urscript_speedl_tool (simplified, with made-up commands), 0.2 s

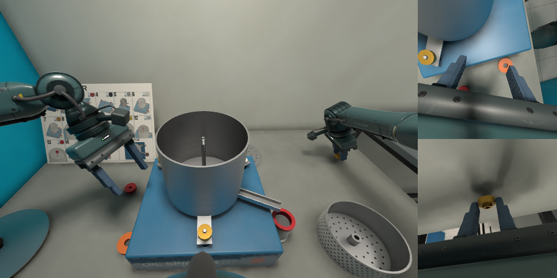R 515 456 486, 47 88 3, -4 -1 100, 29. L -182 310 254, 38 91 -18, -43 0 -91, 70. Base. Head -2 38. Camera 489, 0 62 79, 100 0 0

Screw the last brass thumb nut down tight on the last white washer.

right: speedl(in_tool([0.034, -0.022, -0.033, -0.01, 0.71, 0.05]), a=5)
right: rq_move(212)
left: speedl(in_tool([0.000, 0.000, 0.000, 0.00, 0.00, 0.00]), a=5)
left: rq_move(92)
set_base([0.000, 0.000, 0.00])
set_head([0.00, 0.00])
